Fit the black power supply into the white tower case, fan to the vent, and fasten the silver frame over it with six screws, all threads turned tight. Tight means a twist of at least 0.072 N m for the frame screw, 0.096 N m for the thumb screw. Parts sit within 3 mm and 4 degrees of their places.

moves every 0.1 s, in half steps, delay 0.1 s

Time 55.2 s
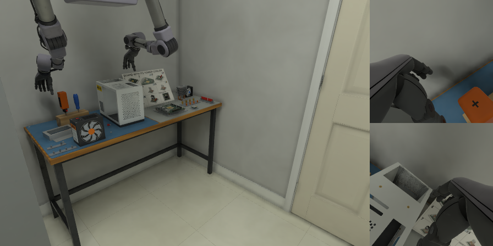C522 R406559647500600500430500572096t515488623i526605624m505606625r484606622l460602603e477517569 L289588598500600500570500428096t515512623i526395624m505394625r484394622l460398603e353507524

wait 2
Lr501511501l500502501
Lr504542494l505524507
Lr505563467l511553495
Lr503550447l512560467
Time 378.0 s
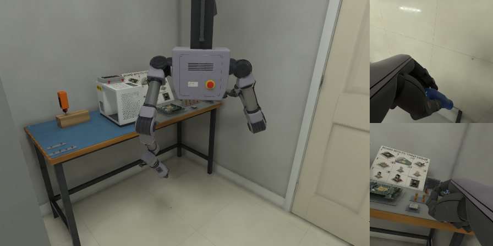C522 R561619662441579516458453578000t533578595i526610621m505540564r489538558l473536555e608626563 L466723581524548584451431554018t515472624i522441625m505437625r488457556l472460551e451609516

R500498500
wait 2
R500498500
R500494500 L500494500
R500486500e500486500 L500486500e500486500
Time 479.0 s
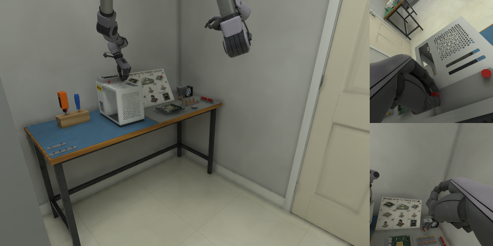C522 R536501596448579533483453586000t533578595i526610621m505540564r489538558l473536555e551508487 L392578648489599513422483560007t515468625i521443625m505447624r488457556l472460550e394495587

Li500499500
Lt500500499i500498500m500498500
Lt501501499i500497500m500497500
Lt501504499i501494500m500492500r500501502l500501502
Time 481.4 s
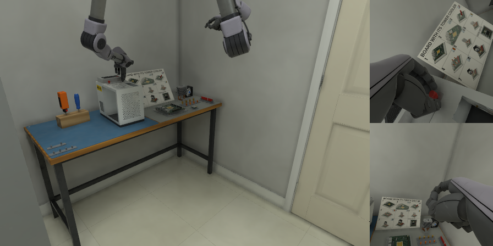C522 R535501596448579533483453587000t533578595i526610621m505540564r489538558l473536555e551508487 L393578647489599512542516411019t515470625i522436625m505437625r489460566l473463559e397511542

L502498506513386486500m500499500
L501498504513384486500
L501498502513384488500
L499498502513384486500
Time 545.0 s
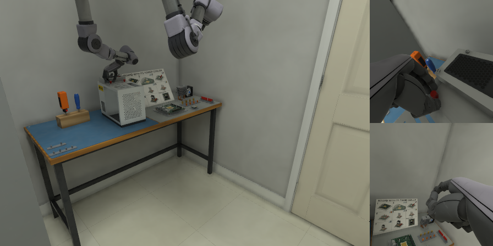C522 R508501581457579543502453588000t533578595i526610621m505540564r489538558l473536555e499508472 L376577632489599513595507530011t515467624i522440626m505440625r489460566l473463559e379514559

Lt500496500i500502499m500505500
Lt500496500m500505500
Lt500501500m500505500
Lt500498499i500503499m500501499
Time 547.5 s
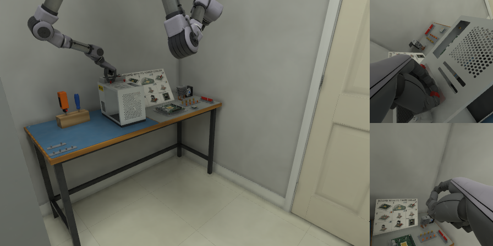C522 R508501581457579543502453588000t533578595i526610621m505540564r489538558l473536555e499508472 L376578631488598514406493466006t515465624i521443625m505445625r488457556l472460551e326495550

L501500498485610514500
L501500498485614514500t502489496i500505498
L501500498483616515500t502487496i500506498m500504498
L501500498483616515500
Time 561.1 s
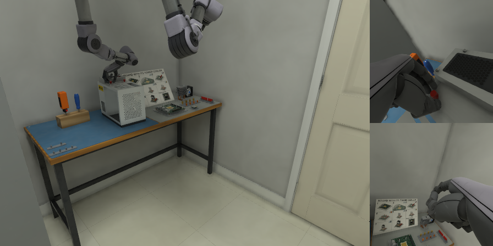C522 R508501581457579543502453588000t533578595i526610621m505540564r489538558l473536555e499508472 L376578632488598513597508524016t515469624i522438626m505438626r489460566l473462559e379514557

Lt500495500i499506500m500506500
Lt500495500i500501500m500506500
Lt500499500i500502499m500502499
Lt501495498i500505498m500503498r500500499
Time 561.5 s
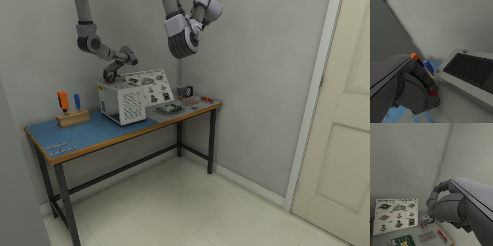C522 R508501581457579543502453588000t533578595i526610621m505540564r489538558l473536555e499508472 L376578632488598513597508524008t515465625i522441626m505444626r489460566l473462559e379514557

Lt501490497i499508498m500505497r500500497l500500497
L502500499498514501500t501491497
L502500499495544505500t501491497r500500497
L502500499492574508500r500500497l500500498
L502500499489596513500l500500498
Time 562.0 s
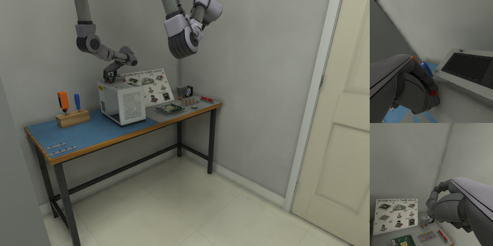C522 R508501581457579543502453588000t533578595i526610621m505540564r489538558l473536555e499508472 L376578631489599513599512496006t515464624i521441626m505444626r489460562l473462556e377514551

L502500499490608515500t501490497i499509497r500500497l500500498
L504500499490614515500t501489497m500505498l500499498
L502500499489614513500t501488496i499510496m500506497r500499497l500499498
L502500499487614514500r500499497l500499498
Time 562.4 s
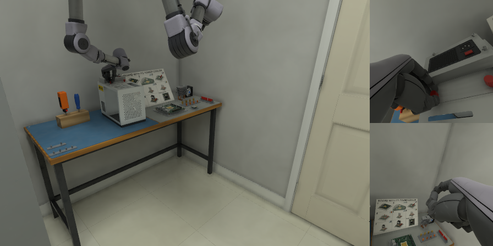C522 R508501581457579543502453588000t533578595i526610621m505540564r489538558l473536555e499508472 L376578631488598513573517433005t515463624i521441626m505444626r489460559l473462554e365511536

L504500499487612514500m500507496l500499498
L503500497489612513500r500499498
L503500497489610513500
L503500497490600511500
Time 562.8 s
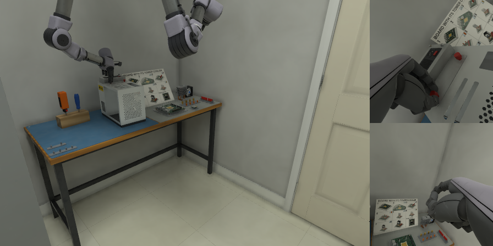C522 R508501581457579543502453588000t533578595i526610621m505540564r489538558l473536555e499508472 L376578631488598513501513401005t514463624i521442626m505444626r488458556l472461552e346505532

L504500499490594511500
L501500498489588511500
L501500498489588511500
L503500497489594511500t504490497i499507498m500506497r500499500l500499499
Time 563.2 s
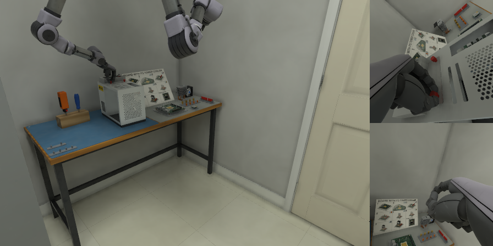C522 R508501581457579543502453588000t533578595i526610621m505540564r489538558l473536555e499508472 L376578631488598514433502426005t514464624i521443625m505444626r488458556l472461551e332499541

L503500497487600514500t504491497i499506498
L501500498485604514500i500505499m500505498
L501500496485608514500t502490497m500504498
L501500496485612514500t501489497
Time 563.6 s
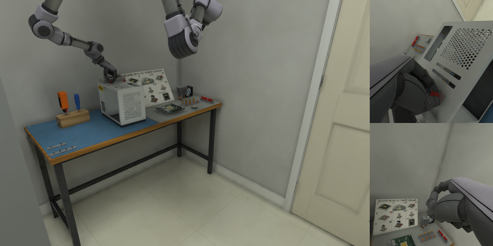C522 R508501581457579543502453588000t533578595i526610621m505540564r489538558l473536555e499508472 L376578631488598514401489490006t516465624i521443626m505445625r488457556l472460551e325494559

L501500498485612514500t500488496i499506498m500504498
L499498498485614514500t500486496
L499500498486614516500t500485495i499506498m500504498
L502500499486608516500
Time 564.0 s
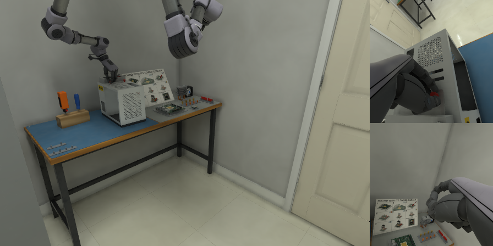C522 R508501581457579543502453588000t533578595i526610621m505540564r489538558l473536555e499508472 L376578631489598514426483566005t516465625i521444626m505445625r488457556l472460551e338500572

L502498499488596516500t500486495
L502498499491576513500
L501498498494542508500
hold
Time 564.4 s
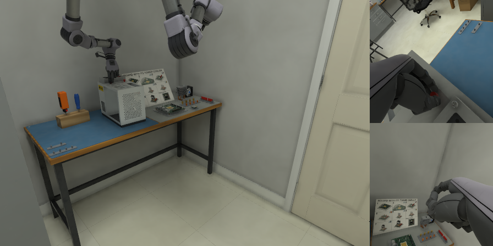C522 R508501581457579543502453588000t533578595i526610621m505540564r489538558l473536555e499508472 L376578631490599513472485595006t516466625i521444626m505446625r488457556l472460551e354506576

hold
Lt500487496i500505498m500503499
Lt500494498i500502499m500501499
Lt500501500i500499500m500499500
hold
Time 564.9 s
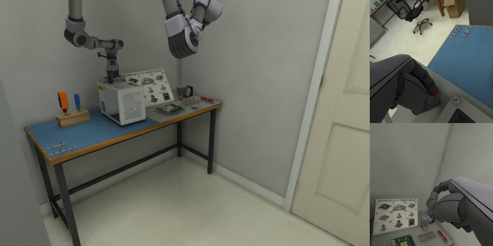C522 R508501581457579543502453588000t533578595i526610621m505540564r489538558l473536555e499508472 L376578631490599512473485595008t516467625i521444625m505445625r488457556l472460551e355506577

L502500499i500499500m500499500
Lt500500499i500499500m500499500
Lt500501500i500498500m500498500
Lt500505499i501494500m500493500r500501502l500501501
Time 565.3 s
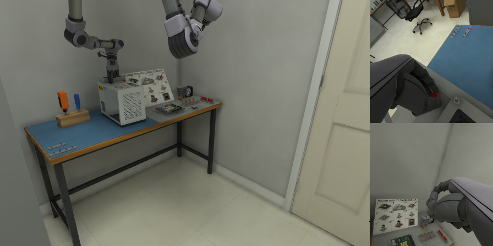C522 R508501581457579543502453588000t533578595i526610621m505540564r489538558l473536555e499508472 L376578631489599513473485595011t516469625i521442625m505444625r488457556l472460551e355506576

Lt499505500i501494500r500501505l500501504
Lt499502500m500495501r500503506l500501505
Lt499499500r500502506l500501505
L500502500503476497500t499498500m500499500r500501505l500501504
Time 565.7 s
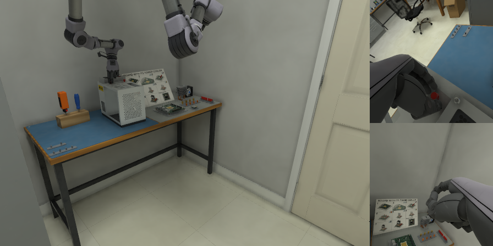C522 R508501581457579543502453588000t533578595i526610621m505540564r489538558l473536555e499508472 L376578631489599513471484595020t515472625i522436625m505437625r489460563l473461556e355506576

L499502498508442492500t500498500m500499500l500501504
L496500499511412489500t500499500r500500502
L498500499512392484500
L501500498512380482500r500500501
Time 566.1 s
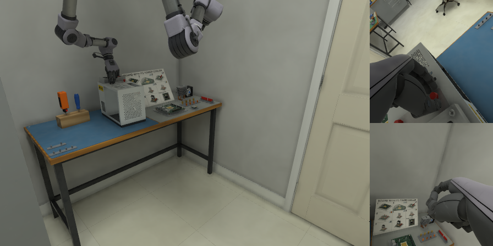C522 R508501581457579543502453588000t533578595i526610621m505540564r489538558l473536555e499508472 L376578631488598514426482565019t515471625i522436625m505436625r489460565l473462559e339501572

L501500498514378482500
L501500498516376481500
L501500498516380481500
L504498499516386481500
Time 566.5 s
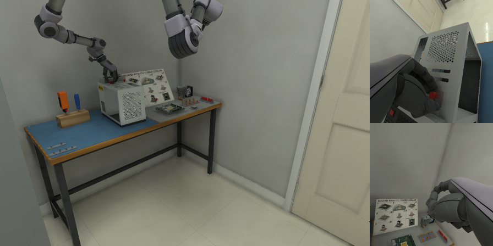C522 R508501581457579543502453588000t533578595i526610621m505540564r489538558l473536555e499508472 L376578631487598512404491474019t515471625i522436625m505436625r489460566l473462559e325494558

L506498498514392482500
L504498499514400484500
L502500499513406486500
L504500499513408488500
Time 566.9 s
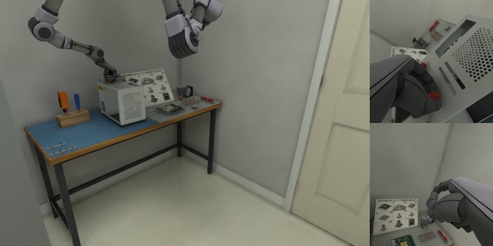C522 R508501581457579543502453588000t533578595i526610621m505540564r489538558l473536555e499508472 L376578631489599512443503418019t515471625i522436625m505436625r489460566l473462559e333499540

L504500501513410488500
L504500501513406488500
L502500501513402488500
L502500501513392486500
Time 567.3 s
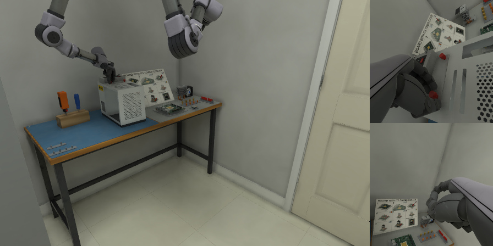C522 R508501581457579543502453588000t533578595i526610621m505540564r489538558l473536555e499508472 L377578631489599513507514401019t515471625i522436625m505436625r489460566l473462559e347505532

L501500504514384484500
L501500504514378484500
L499498504515376486500
L499498502513378486500
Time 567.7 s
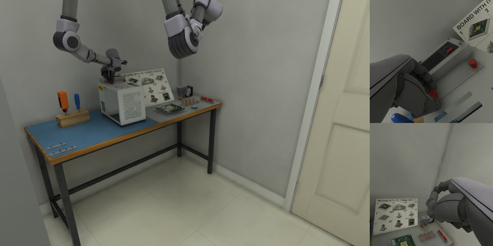C522 R508501581457579543502453588000t533578595i526610621m505540564r489538558l473536555e499508472 L377578631490599514574516434019t515471625i522436625m505436625r489460566l473462559e367512537

L501498502513378486500
L500500500512378484500
L501500502510380485500
L498498501509394487500
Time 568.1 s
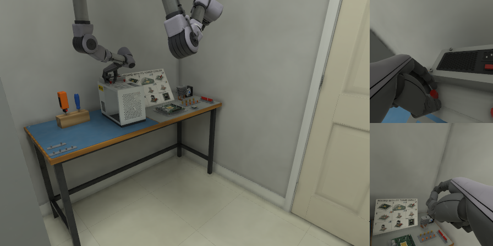C522 R508501581457579543502453588000t533578595i526610621m505540564r489538558l473536555e499508472 L376578632489598514597507523019t515471625i522436625m505436625r489460566l473462559e378514554

L500498500508412490500
L498498499502444493500
hold
L500500500
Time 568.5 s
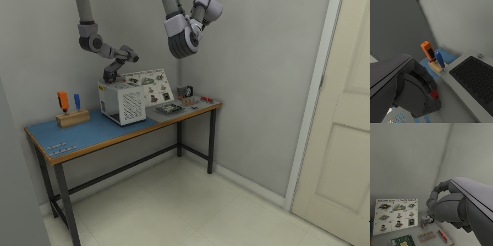C522 R508501581457579543502453588000t533578595i526610621m505540564r489538558l473536555e499508472 L376578631489598513585502553019t515471625i522436625m505436625r489460566l473462559e379513564

hold
L502500499500500500500t500498500i500502500m500502500
L500500500t500494500i499506500m500505500
Lm500505500
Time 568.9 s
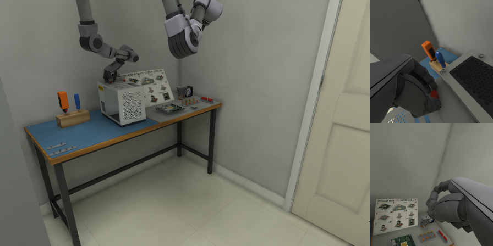C522 R508501581457579543502453588000t533578595i526610621m505540564r489538558l473536555e499508472 L376578631489598513585503553015t515468625i522438626m505438625r489460566l473462559e379513564

Lt500495500i499506500m500505500
Lt500495500i500501500m500505500
Lt500500499i500501499m500505500
Lt500500499m500506500
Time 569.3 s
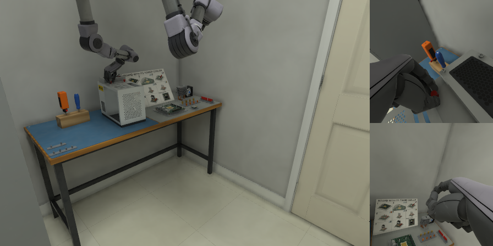C522 R508501581457579543502453588000t533578595i526610621m505540564r489538558l473536555e499508472 L376578631489598513585503553008t515465625i522440626m505444626r489460566l473462559e379513564

Lt500494499i500505499m500502499
Lt501485496i499509498m500504497r500500498l500500498
Lt502480494i499511497m500505496r500500497
L500500500500504500500m500506496r500500497l500500497
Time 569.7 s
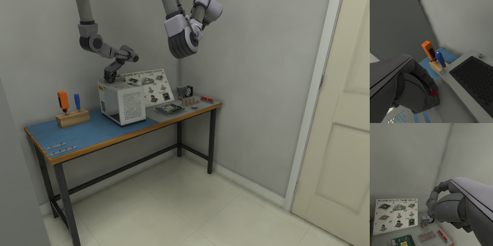C522 R508501581457579543502453588000t533578595i526610621m505540564r489538558l473536555e499508472 L376578632489598513585502553004t515463625i521441626m505446625r489460564l473462558e379513564

L500500500497526503500i499511496m500506497r500500497
L500500500494554508500i499512496r500500497l500500498
L500500500492576510500t503482493r500500497l500500498
L500500500491586513500t503480492i499513495m500508496r500500497l500500498
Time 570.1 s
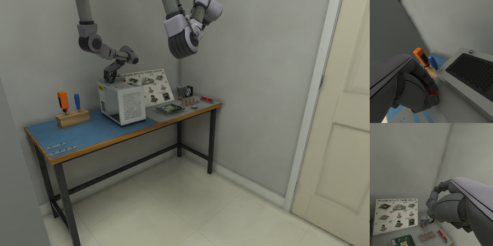C522 R508501581457579543502453588000t533578595i526610621m505540564r489538558l473536555e499508472 L376578631489599513597508522004t515462624i521441626m505446625r489460561l473462555e379514557

L500500500493582512500t503478491i499515494m500509495r500499497l500499498
L500500500494572510500i499516494r500499497l500499498
L500500500495542505500t503478491l500499498
L501498502499516502500r500499498l500499498
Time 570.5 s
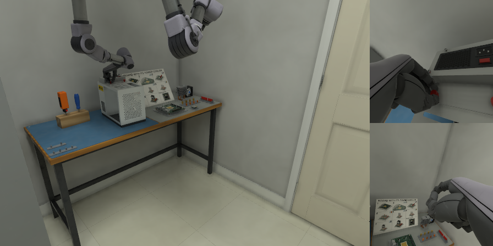C522 R508501581457579543502453588000t533578595i526610621m505540564r489538558l473536555e499508472 L376578631489599513595514473003t515462624i522441626m505446625r488459557l472461552e375514546

hold
hold
L501500502499520502500
L501500502495542505500
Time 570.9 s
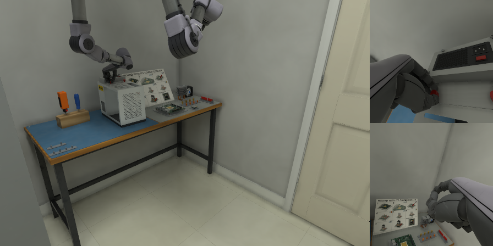C522 R508501581457579543502453588000t533578595i526610621m505540564r489538558l473536555e499508472 L376578631489598513594515469003t515462624i522441626m505446625r488458556l472460551e374514545

L502500501494552508500
L502500501495548505500
L502498501497532503500
hold
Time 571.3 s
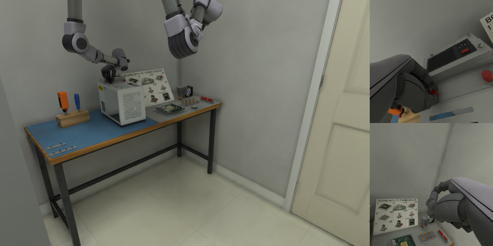C522 R508501581457579543502453588000t533578595i526610621m505540564r489538558l473536555e499508472 L376578631489599513578517440003t515461624i522440626m505446625r488458556l472460551e369512538

hold
L502500501502500499500
hold
hold
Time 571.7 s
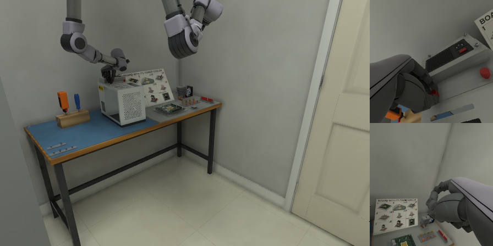C522 R508501581457579543502453588000t533578595i526610621m505540564r489538558l473536555e499508472 L376578631489598513577517439003t515461624i522440626m505446625r488458556l472460551e368512538

L503500503499520502500
L502500501495540505500
L502500501493550506500
L504500501495548505500
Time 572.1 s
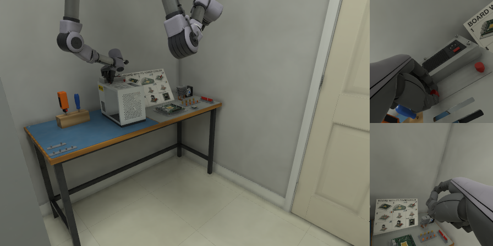C522 R508501581457579543502453588000t533578595i526610621m505540564r489538558l473536555e499508472 L376578631488599513558517420003t514461624i522441626m505446625r488458556l472460551e364511535

L504500501497532503500
hold
L505500503500502500500
hold
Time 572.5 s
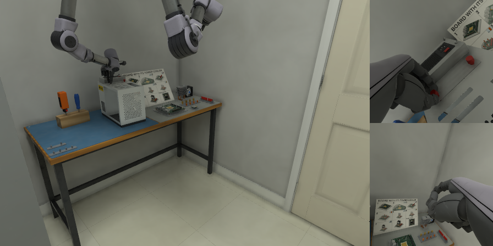C522 R508501581457579543502453588000t533578595i526610621m505540564r489538558l473536555e499508472 L376578631488598513549517414003t514461624i522440626m505446625r488458556l472460551e360510533

Lt504479492i499517493r500499500l500499499
L505500503500502500500
L504500501499520502500
L504500501497540503500
L504500501495550505500
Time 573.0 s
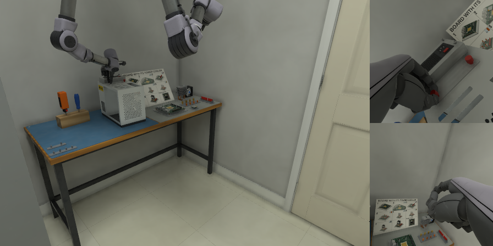C522 R508501581457579543502453588000t533578595i526610621m505540564r489538558l473536555e499508472 L376578631488598513540517410003t515461624i522441626m505446625r488457556l472459551e357509532

L506500500495550505500
L506500500497532503500
hold
hold
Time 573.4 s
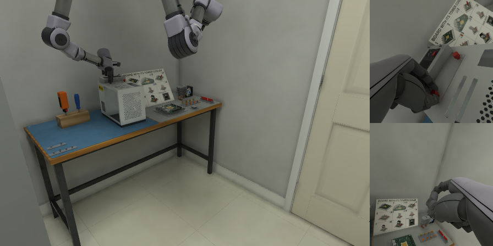C522 R508501581457579543502453588000t533578595i526610621m505540564r489538558l473536555e499508472 L376578631488598514513515402003t515462624i521441626m505446625r488457556l472459551e351507532

hold
Lt502489496i499509497m500505497
Lt500501500i500501500m500501500
Li500499500m500499500
hold
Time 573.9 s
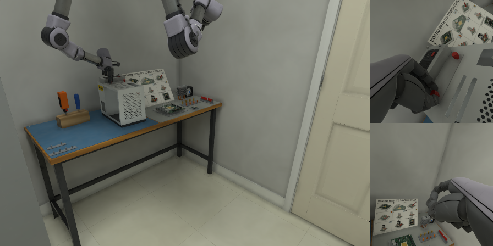C522 R508501581457579543502453588000t533578595i526610621m505540564r489538558l473536555e499508472 L376578631488598514513515402006t514463624i522440626m505444626r488457556l472459551e351507532

L506500500t501500500i500499500m500499500
Lt500501500m500500499
Lt500505500i500495500m500496499
Lt500508499i501495499m500492498r500502505l500502504
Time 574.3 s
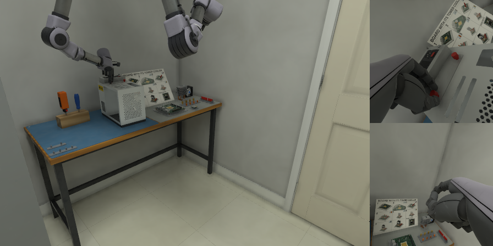C522 R508501581457579543502453588000t533578595i526610621m505540564r489538558l473536555e499508472 L377578631489598514513515402013t514466624i522436626m505439626r488457556l472459551e351507532

Lt501506500i500497499m500492499r500503506l501503505
Li500500499r500503507l501502506
Li500501500m500500501r500501505l500501505
Lr500500504
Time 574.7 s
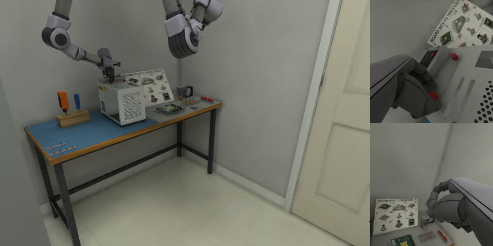C522 R508501581457579543502453588000t533578595i526610621m505540564r489538558l473536555e499508472 L377578631489598514513515402022t515471624i522435625m505434625r489460563l473462557e351507532

Lt500499500l500500502
Lm500501500
hold
hold
L501500502
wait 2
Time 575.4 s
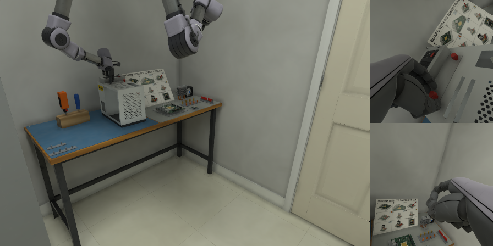C522 R508501581457579543502453588000t533578595i526610621m505540564r489538558l473536555e499508472 L377578631489598514513515402020t515470624i522435625m505436625r489460566l473462559e351507532

hold
Lt500498500i500502500m500502500
Lt500495500i499506500m500505500
Lm500505500
Lt500495500i499506500m500505500
Lt500495500i499506500m500501500
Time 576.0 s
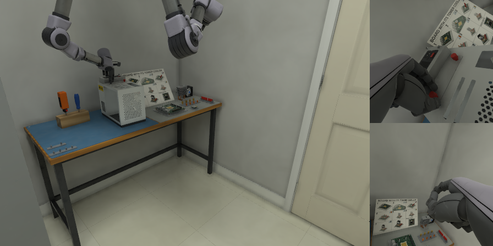C522 R508501581457579543502453588000t533578595i526610621m505540564r489538558l473536555e499508472 L377578631489598514513515402010t515465624i521441626m505440626r489460566l473462559e351507532

Lt500495500i499506500
Lt500499499i500502499m500503499
Lt501491496i500505497m500507497r500500499l500500499
Lt502484494i499508496m500510496r500500497l500500497
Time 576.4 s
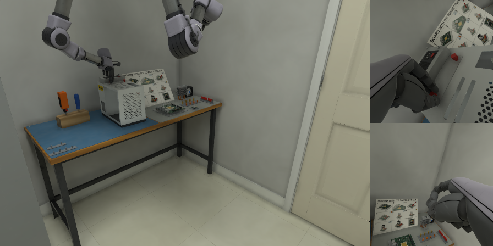C522 R508501581457579543502453588000t533578595i526610621m505540564r489538558l473536555e499508472 L377578631489598514513515402007t515464625i521444626m505440626r489460566l473462559e351507532

hold
L498500501498504501500t501485495m500510496r500500497l500500498
L498500501497520503500r500500497l500500498
L498500499495538505500t501485494i499507497m500511495l500500498
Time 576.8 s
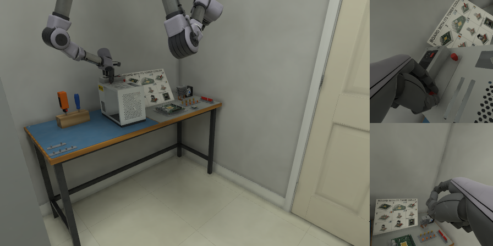C522 R508501581457579543502453588000t533578595i526610621m505540564r489538558l473536555e499508472 L377578631489599513508514401003t516462624i521446625m505441626r489460561l473462556e350506532

L498500499496550507500t501483493i499508497r500500497l500500498
L498500499496554507500t501480492i499509497m500512494l500499498
L498500499494556508500r500499497l500499498
L498500501494554508500m500513494l500499498
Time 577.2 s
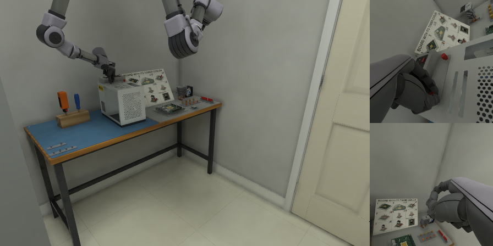C522 R508501581457579543502453588000t533578595i526610621m505540564r489538558l473536555e499508472 L377578631489598514476511404003t516462624i521446625m505441626r489460559l473462553e342503534

L498500501497536505500l500499498
Lr500499499
hold
L501500502498502501500
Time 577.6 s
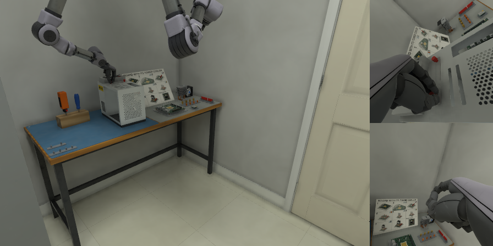C522 R508501581457579543502453588000t533578595i526610621m505540564r489538558l473536555e499508472 L377578631489598514456508410003t516462624i521447625m505442625r488458557l472460551e339502535

Lr500499499l500499500
L498500501500500500500
hold
hold
